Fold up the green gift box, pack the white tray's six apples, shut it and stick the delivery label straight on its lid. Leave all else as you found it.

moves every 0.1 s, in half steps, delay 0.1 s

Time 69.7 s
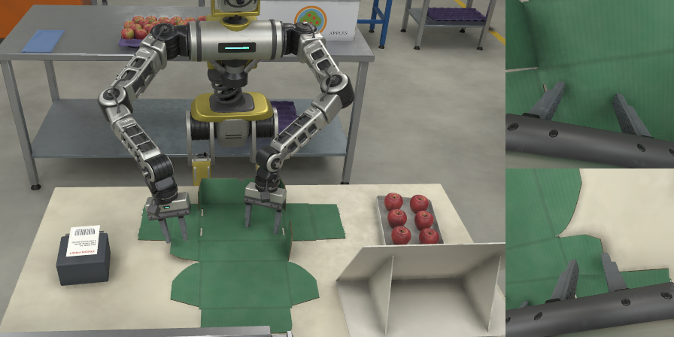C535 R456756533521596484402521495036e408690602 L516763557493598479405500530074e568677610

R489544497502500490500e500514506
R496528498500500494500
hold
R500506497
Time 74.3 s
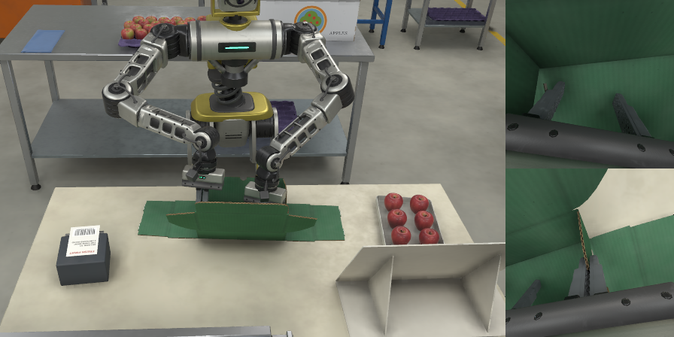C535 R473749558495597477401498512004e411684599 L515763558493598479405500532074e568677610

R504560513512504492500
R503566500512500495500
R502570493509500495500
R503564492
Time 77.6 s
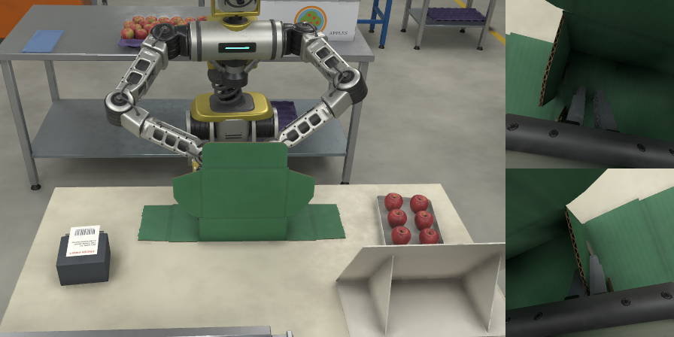C535 R474762557496593465401501513003e411691601 L521761562499589455400496495014e577674613

L497460497510502502500
L499426499515502502500e513444502
Re503514506 L504408502521500502500e512436505
R497528506 L518412502523500501500e522442512
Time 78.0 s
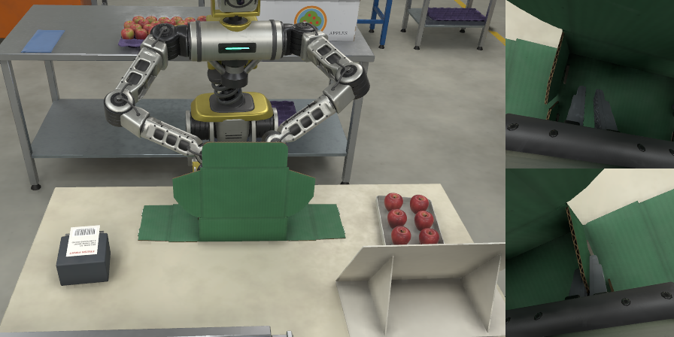C535 R474762557496593463401500512002e411691601 L521749562497593463400495495014e579664614

L535432506520502501500
L566466508517502498500
L592496509516500497500
L606512510514500495500
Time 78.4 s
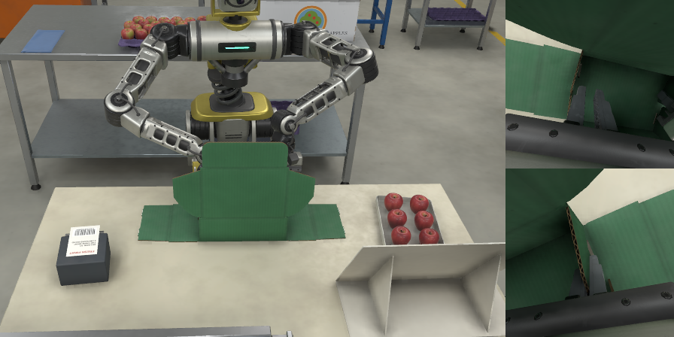C535 R474762557496593462401500512002e411691601 L532737563497597476400496495014e588659619

L607516508513500496500e550504538
L607522505510500496500e542502535
L605528502509500498500
L601538498509500498500
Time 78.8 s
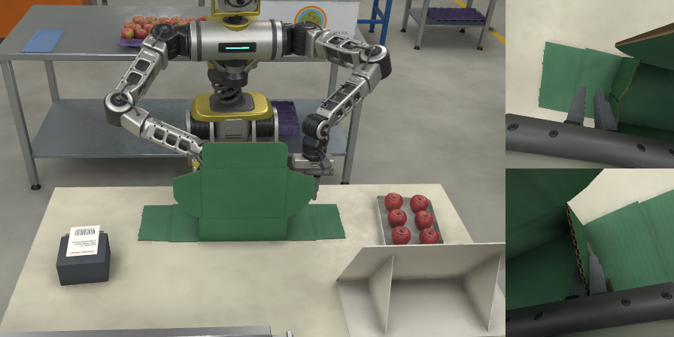C535 R474762557496593462401500512002e411691601 L555741565500599485400499495014e598661627

L598544495
L592550495504500499500
L584554494
L558554496503500500500e500524500
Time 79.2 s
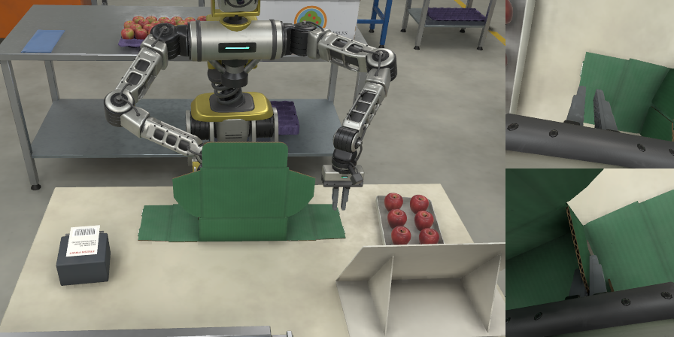C535 R474762557496593462401500512002e411691601 L576750564500599489400500495014e602668631

L530548497
L509528498
L501512499
hold
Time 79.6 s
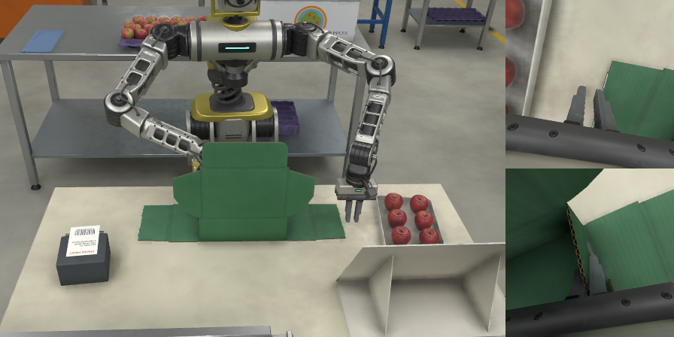C535 R474762557496593462401500512002e411691601 L582758564500599490400499495014e601670630

hold
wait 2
L499500501
hold
hold
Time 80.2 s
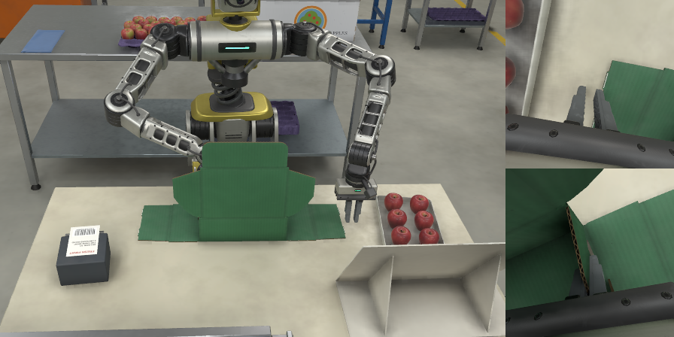C535 R474762557496593462401500512002e411691601 L582758564500599489400500495014e601670631

hold
L500512500
L499524501
L497530503
L496526504
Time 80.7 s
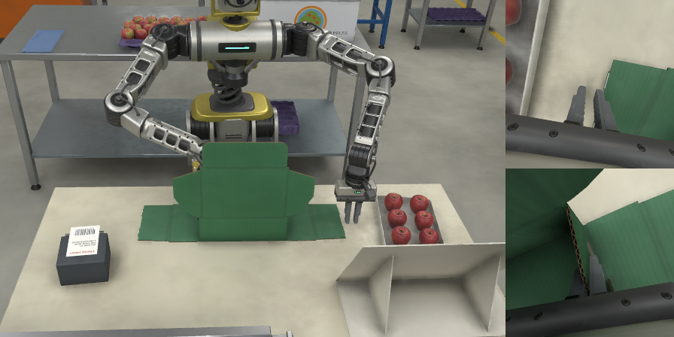C535 R474762557496593462401500512002e411691601 L581761565500599490400500495014e601672630

R500532506 L487516501
R503536506 L479508498
R505538506 L480504496500498500500
R508538506 L483500496
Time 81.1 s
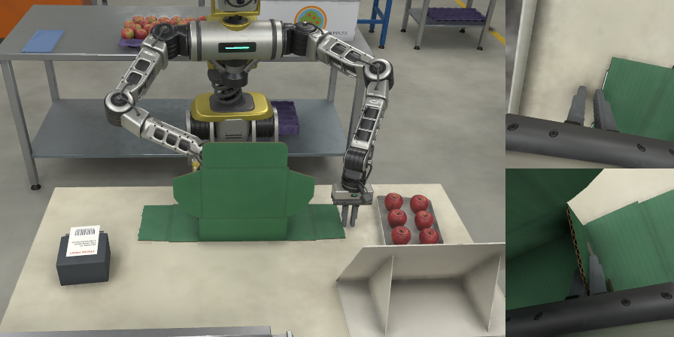C535 R474762557496592462401500512002e411691601 L580764565501599489400501494012e600673629

L482488495
L479472495
L471458494
L464454493
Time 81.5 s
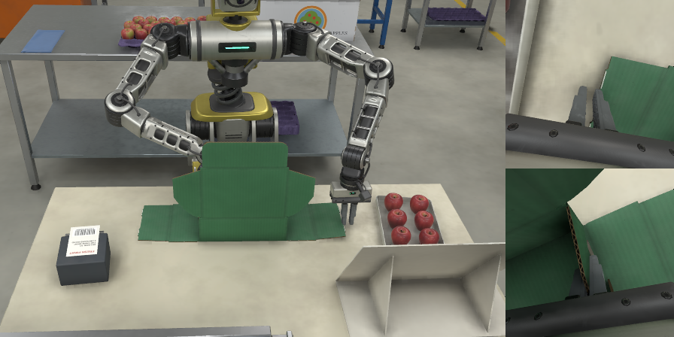C535 R474762557495592462401500512002e411691601 L579760566503599489400502493011e601670630

R511538506 L462458494501502504500
R510536508 L466470493e497478497
R505532506 L493490495
R500528506 L519512497
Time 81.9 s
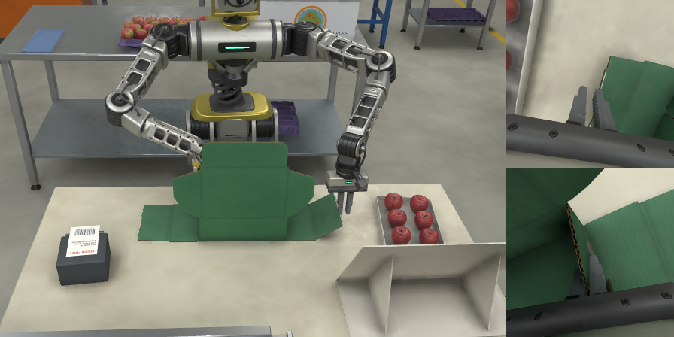C535 R474762557495592462401500512002e412691601 L575751565502599490400502494012e601666630

R497528506 L531534499
L528546499
L520550498
L511548498
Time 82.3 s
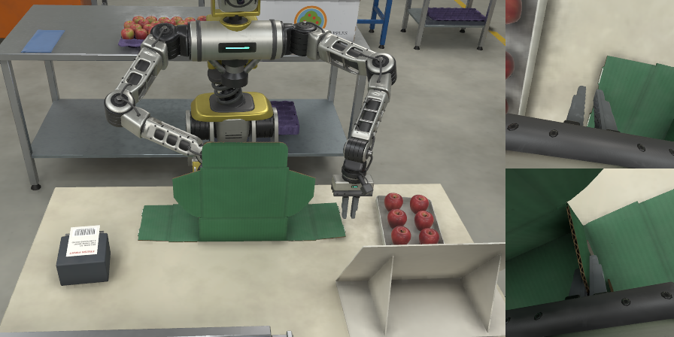C535 R474762557495592462401500512002e411691601 L581758565501599490400500494014e601671631

L504530499
hold
hold
L489500499
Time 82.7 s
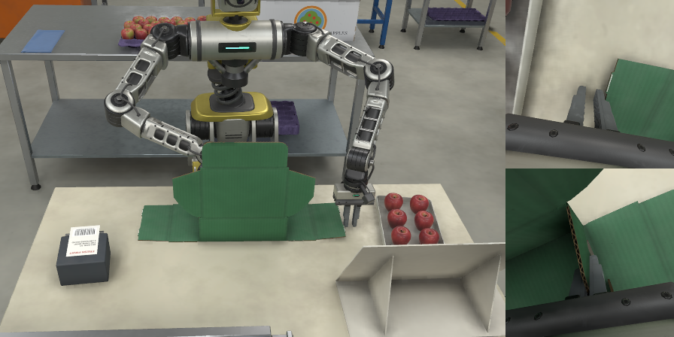C535 R474762557495592462401500512002e411691601 L581763565501599490400500494014e601673630

L476496500
L473478497e496480493
L473460497499500501504
L461448495495500507500
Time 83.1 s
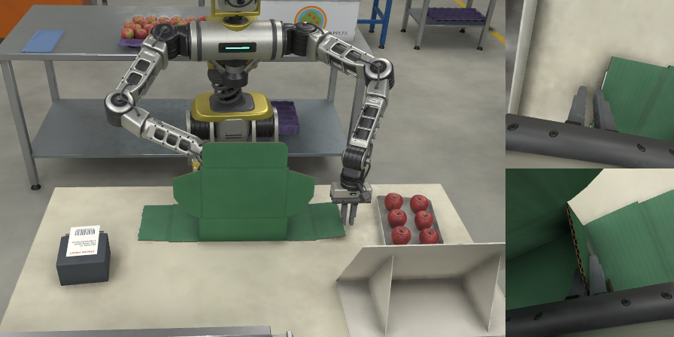C535 R474762557495592462401500512002e411692601 L578759565502599489400501494014e601670630

L448446493489500515519
L441446489483500523500
L434452487480500529540
L440448484478498523540
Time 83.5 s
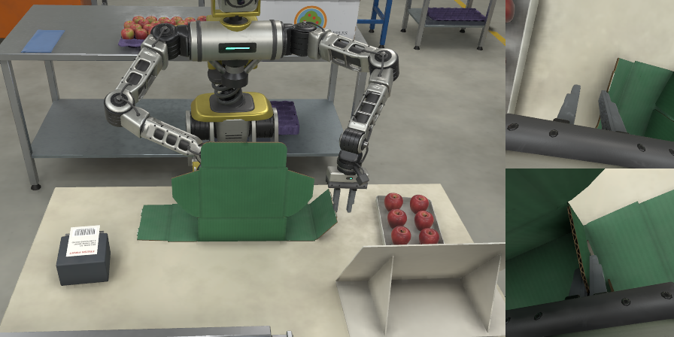C535 R473762557495592462401500513002e411692601 L570747564491598480401489494046e605666635

L437438481478496517540e511478515
L420456483485496516538e496482496
R503528506 L407484490493498519500e484496479
L404510492499500520490
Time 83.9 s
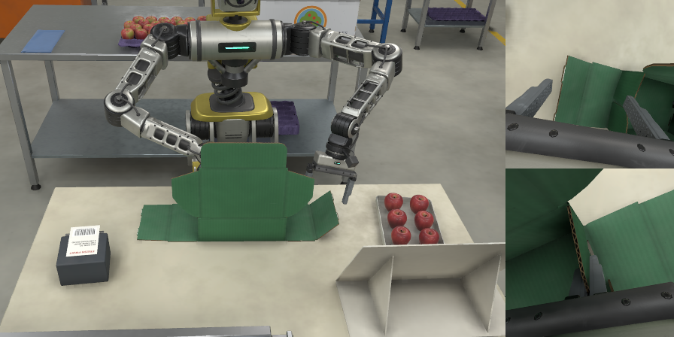C535 R473762557495592461401500513003e411691601 L552737562477592467404473494110e604663634

R503528506 L407522492499500517470
L422524495499500511500
L441516494500500506485
R501528504 L456508494500500503500
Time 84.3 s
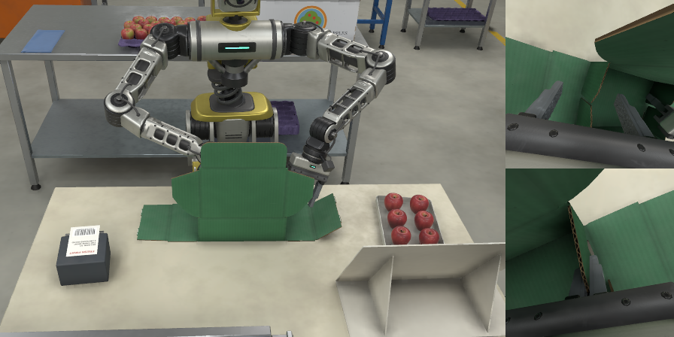C535 R473762557495592461401500513003e411691601 L536740561469589467406465494067e598667627

L469506496501500501487
L478504496
L483504496
L489510497500500492500
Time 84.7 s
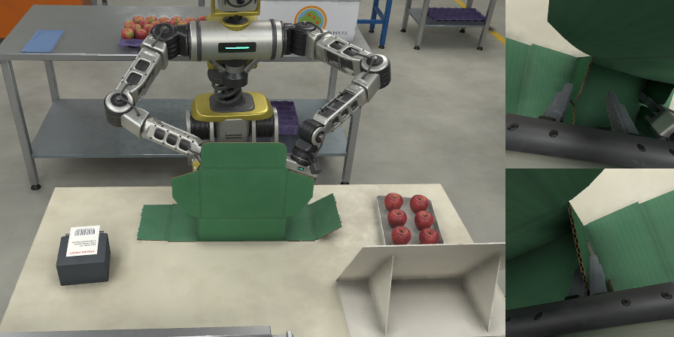C535 R473762557495592461401500513003e411691601 L529741560468589467407464494051e595667625

L497518497500500482496e474486477
L500526497501500472500
L501536499503500465491
L504544499503500465500
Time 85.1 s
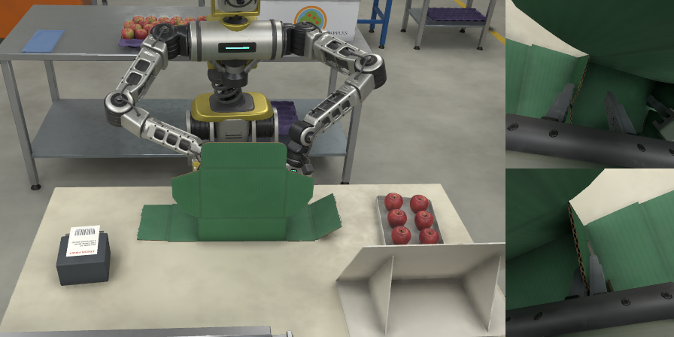C535 R473762557495592461401500513003e411691601 L528745560483593468402480494039e587665619

L510548496503500468487
L513544491502500479500
L516534485501500489475
L516524488
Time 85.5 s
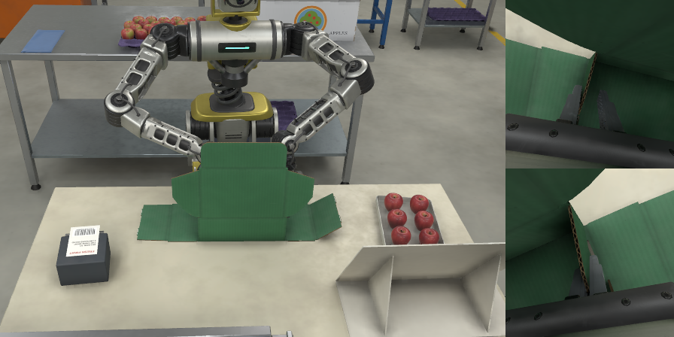C535 R473762557495592461401500513003e411691601 L530754559501595469400499494012e580668614

L512518492500502500500
hold
hold
L509518492
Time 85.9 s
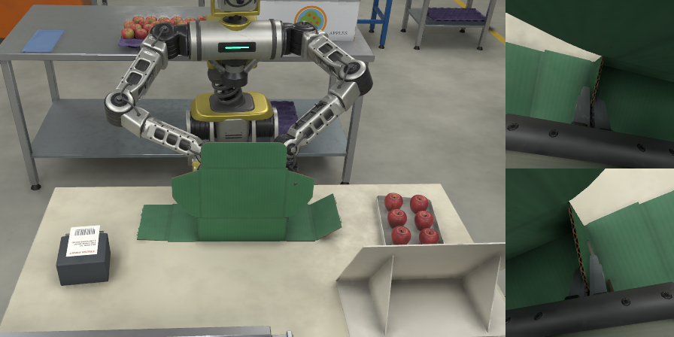C535 R473762557495592461401500513003e411691601 L532755559502595469400500495002e580669615

hold
hold
L509518492500498500518
hold
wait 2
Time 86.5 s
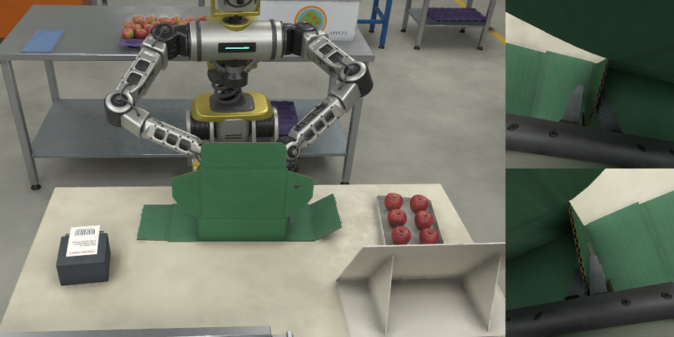C535 R473762557495592461401500513003e411691601 L533757558502595469400500494020e580670615

L499486499
L497462497e504470499
L499436496
L500416497
